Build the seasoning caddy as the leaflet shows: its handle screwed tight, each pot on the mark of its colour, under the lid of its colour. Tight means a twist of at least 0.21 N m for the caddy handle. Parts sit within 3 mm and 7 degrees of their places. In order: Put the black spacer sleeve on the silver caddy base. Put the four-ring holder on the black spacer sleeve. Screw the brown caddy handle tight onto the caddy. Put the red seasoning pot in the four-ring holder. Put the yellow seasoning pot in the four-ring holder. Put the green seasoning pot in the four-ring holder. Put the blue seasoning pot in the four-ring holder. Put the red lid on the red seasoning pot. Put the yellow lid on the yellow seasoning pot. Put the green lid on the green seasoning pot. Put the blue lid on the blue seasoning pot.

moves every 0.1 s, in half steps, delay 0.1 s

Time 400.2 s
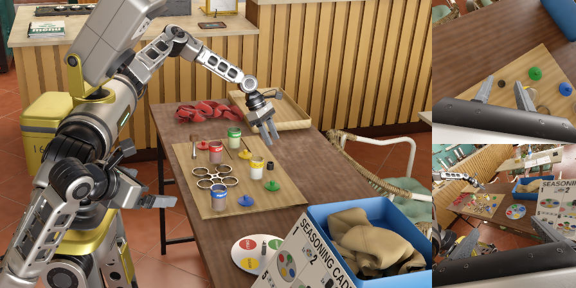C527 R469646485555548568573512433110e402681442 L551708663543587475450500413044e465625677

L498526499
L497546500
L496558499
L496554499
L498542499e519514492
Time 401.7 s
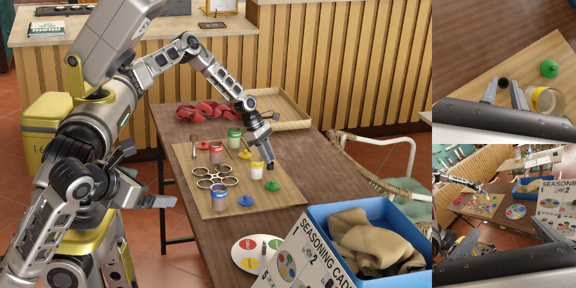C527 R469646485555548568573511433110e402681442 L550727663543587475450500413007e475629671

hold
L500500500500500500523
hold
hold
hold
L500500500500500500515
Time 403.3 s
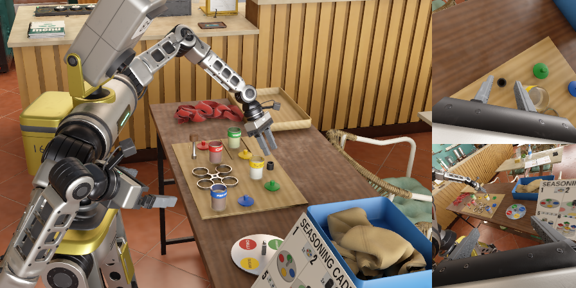C527 R469646485555548568573511433110e402681442 L550718663543587475450500413045e471624673

hold
hold
L500492500
L498480499e489492504
L485470496500504500500e472490513
L467468494500508500500e453488521
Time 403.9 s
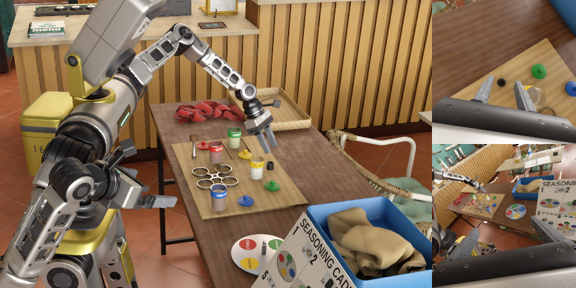C527 R469646485555548568573512433110e402681442 L549714662543587475449500414045e468622674

L450474489500512497500e439500528
L437484486498516499500e432502528
L431490484498516499500
L430494482498518499500
L427498483497518498500
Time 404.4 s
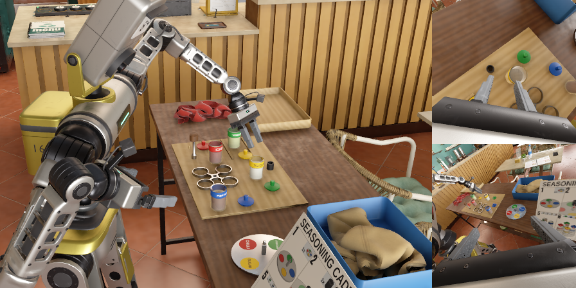C527 R469646485555548568573512433110e402681442 L532709658541585468438501422045e451620680

L432498486497520498500
L448496494497522498500
L481498505497526498500
L528500517497528498500
L562500521496526499500
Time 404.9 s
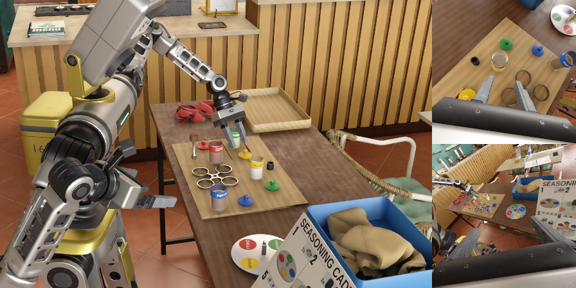C527 R469646485555548568573512433110e402681442 L524708658535583457422501438045e445624682

L570500525497520500500
L564500525498516499500
L551500520500512500500
L538500510500508500500
L520500503
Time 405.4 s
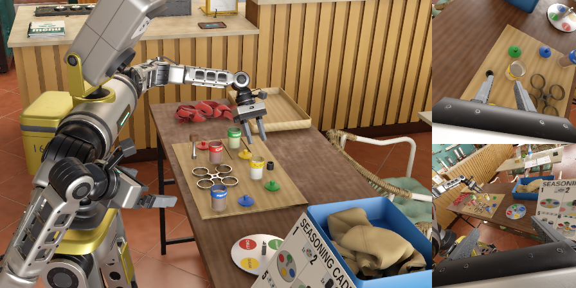C527 R469646486555548568573512433110e402681442 L540709664529582451414500450045e453656680

hold
L500500500
hold
hold
B508500500
B521500500
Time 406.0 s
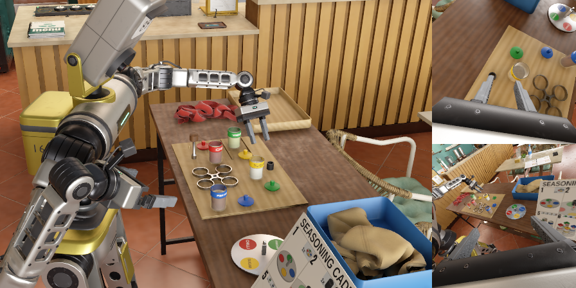C527 R469646485555548568573511433110e403681442 L540709663529582451413500450045e455657679

B529500501
B525500501
hold
hold
hold
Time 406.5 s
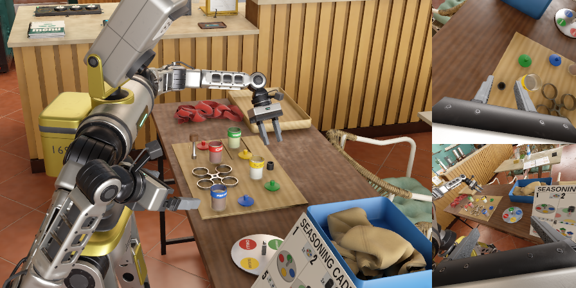C527 R480646484555548568573512433110e413681441 L551709663529582451414500450045e464657678

hold
hold
hold
L500502500
L500512500
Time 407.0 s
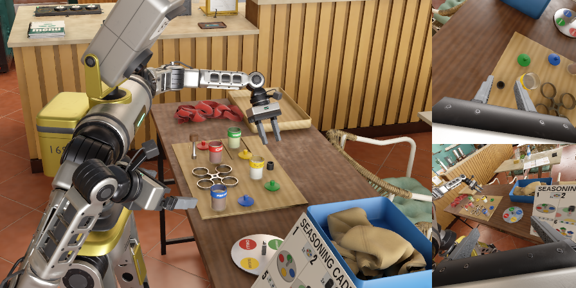C527 R479646484555548568573511433110e412681441 L550709663529582451414500450045e463657678

L501524498
L501544498
L501560498
L500568500
L502570501500500500500
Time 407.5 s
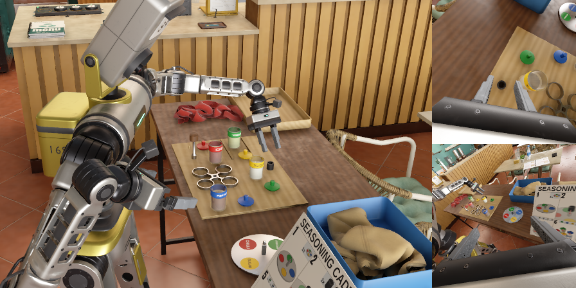C527 R479646484555548568573512433110e412681441 L550719662529582451414500450045e465663676

L500560500
L500546500
L500530500
L500516500
hold
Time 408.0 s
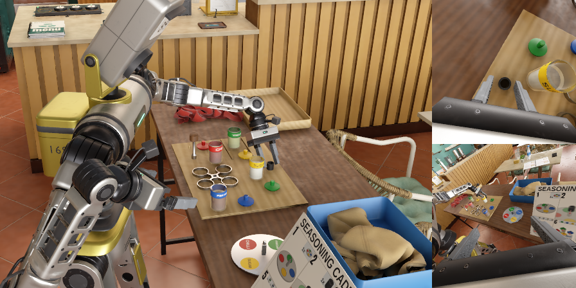C527 R479646484555548568573512433110e412681441 L551732662529582450413500450045e467669673

hold
L500500500500500500460
L500500500500500500460
L500500500500500500467
hold
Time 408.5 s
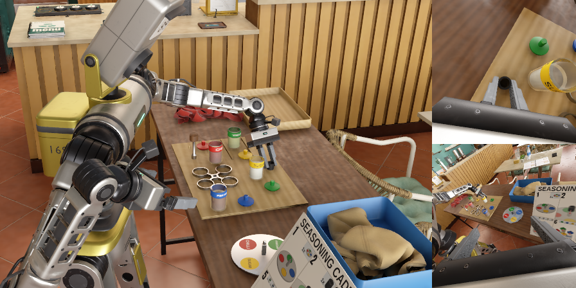C527 R479646484555548568573512433110e412681441 L550733663529582451413500450024e467669673

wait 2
Le505492504
Le504480508
Le507474511
L501500498e508472509
Le509474507
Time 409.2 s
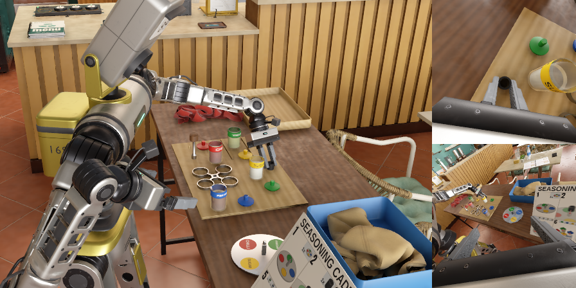C527 R479646484555548568573512433110e412681441 L550733662529582451413500450024e468664674

Le508476506
Le506478505
Le509478505
Le510478503
hold
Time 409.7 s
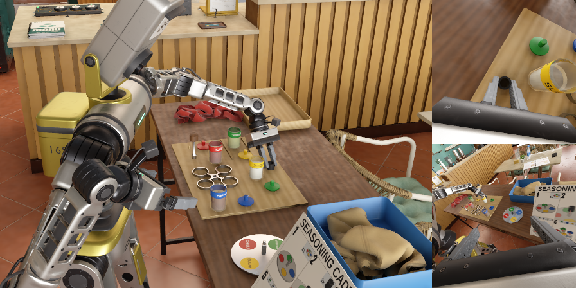C527 R479646484555548568573512433110e412681441 L551733662529582451413500450024e470658676

Le509482502
L499500502
Le509482502
Le514480501
hold
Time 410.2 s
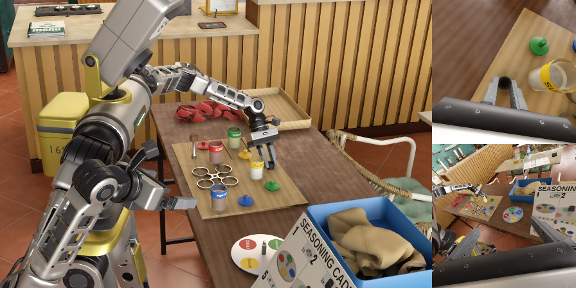C527 R479646485555548568573512433110e412681441 L551733663529582451413500450024e473653676

hold
hold
L500490500
L500476497
L499450492500504500500
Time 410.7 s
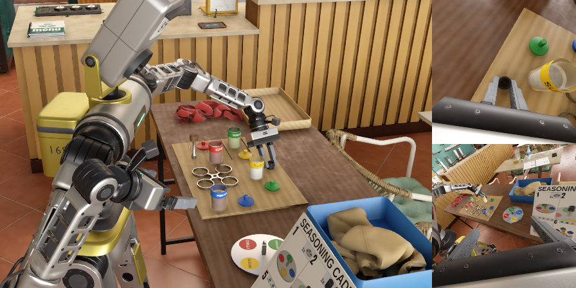C527 R479646484555548568573512433110e412681441 L551731663529582451414500450024e472652677

L497432485500506500500
L495426465500508500500
L491436444499512502500
L488458419499514502500
L487478400500514500500e502490501
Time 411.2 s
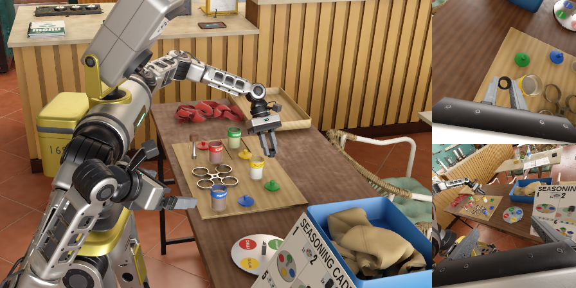C527 R479646484555548568573511433110e412681441 L549714653525582449410500457024e467645679

L486490386498514499500e510494497
L484496382498514499500
L484502382500514500500
L485500381499514502500
L485500381499512502500
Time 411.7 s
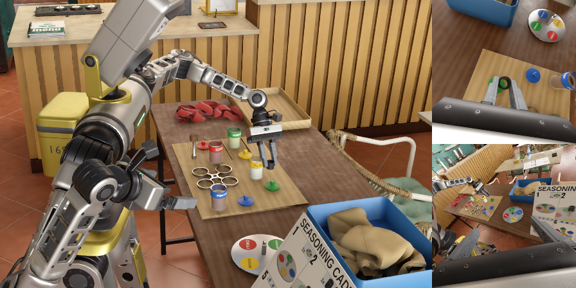C527 R479646484555548568573511433110e412681441 L545713622518582446405500469023e473647677

L484500382500512500500
L484500382500514500500e555510470
L484500382500514500500
L484498382498514499500
L484500382498514499500
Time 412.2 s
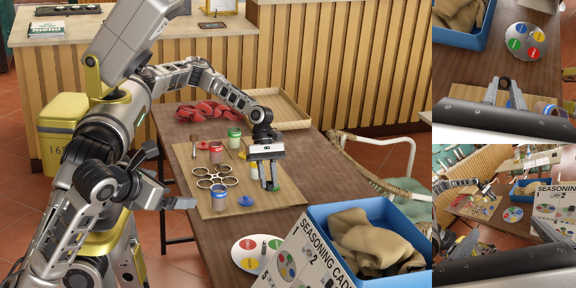C527 R479646484555548568573512433110e412681441 L541713589511582444402500481023e487651668

L485500384500514500500
L484500382500514500500
L484502385500512500500e560512428
L485506391500512500500e555510424
L487516410500512500500e542514431
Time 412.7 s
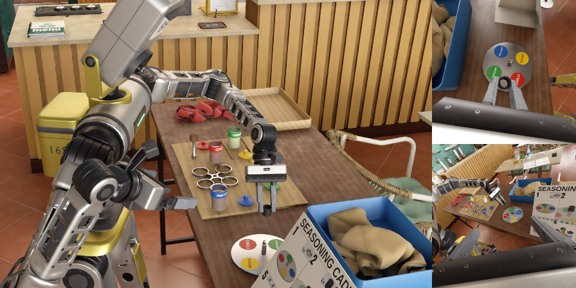C527 R479646484555548568573511433110e412681441 L537713557503582443400500494023e504655650

L491524434498508499500
L494524462498506499500
L495522483
L499512494
hold
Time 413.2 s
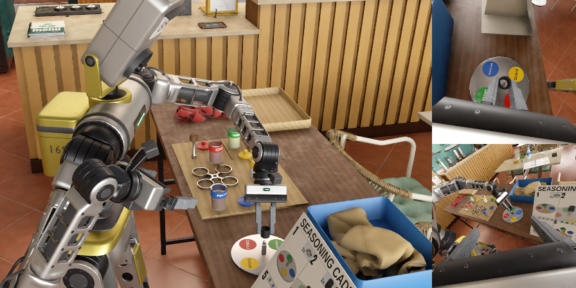C527 R479646484555548568573511433110e412681441 L535719544500582442400500500023e508659641

hold
hold
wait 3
L500508500
L500516500
L500524500
